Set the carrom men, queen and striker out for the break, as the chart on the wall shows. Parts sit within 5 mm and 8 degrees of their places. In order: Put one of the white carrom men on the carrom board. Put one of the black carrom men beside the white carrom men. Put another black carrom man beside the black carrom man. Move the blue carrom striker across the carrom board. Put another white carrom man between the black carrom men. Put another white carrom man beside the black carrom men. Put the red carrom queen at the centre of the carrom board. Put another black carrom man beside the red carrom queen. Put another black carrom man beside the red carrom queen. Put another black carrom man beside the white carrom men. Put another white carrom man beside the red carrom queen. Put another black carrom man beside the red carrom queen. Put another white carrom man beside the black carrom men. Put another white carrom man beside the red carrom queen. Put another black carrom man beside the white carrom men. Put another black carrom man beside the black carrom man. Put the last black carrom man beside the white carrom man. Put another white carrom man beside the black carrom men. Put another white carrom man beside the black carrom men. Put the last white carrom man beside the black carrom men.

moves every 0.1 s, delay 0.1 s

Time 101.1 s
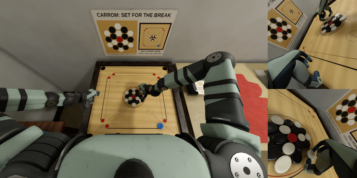C562 R516667336499600501450499586015t514520590i514558591m506538554r492535548e576566312 L436654315500600500451500413021t514484590i514438591m506463562r492466555e384552270 E500562

hold
R500499499
hold
hold
L502499499
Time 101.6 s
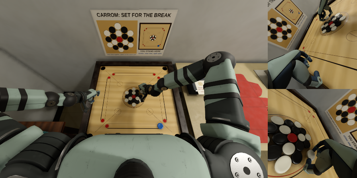C562 R516667335499600501450499586015t514520591i514558591m506538554r492535548e576566312 L436654315499600500451500413021t514484590i514438591m506463562r492466555e384552271 E500562

hold
hold
hold
R501504499
R501509499
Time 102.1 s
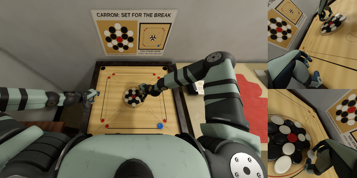C562 R516667336499600501450499586015t514520590i514558591m506538554r492535548e576566312 L436654315499600500451500413021t514484590i514438591m506463562r492466555e384552271 E500562

R501509499
R501505499
R500502499
hold
